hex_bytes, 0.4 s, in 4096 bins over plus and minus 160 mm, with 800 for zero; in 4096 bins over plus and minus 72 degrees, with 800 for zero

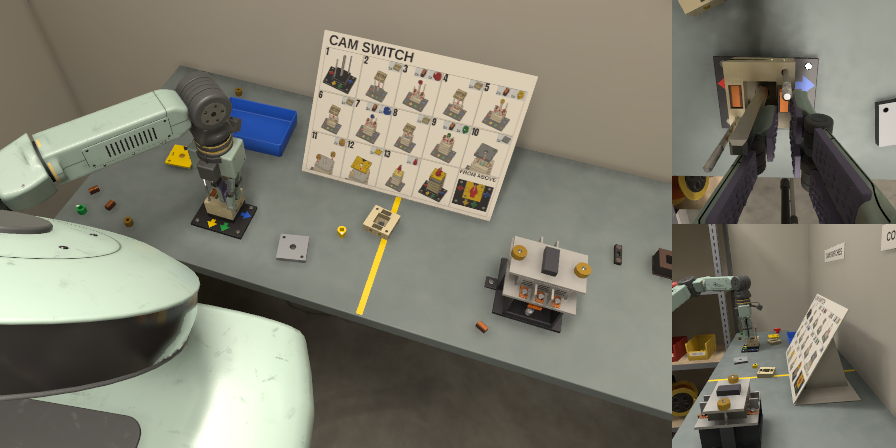R -192 804 661, 1 100 5, 95 0 -30, 10. Base. Camera 885, 2 80 59, 100 -2 0

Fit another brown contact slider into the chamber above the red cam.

7F7805848800800800ED6800800800
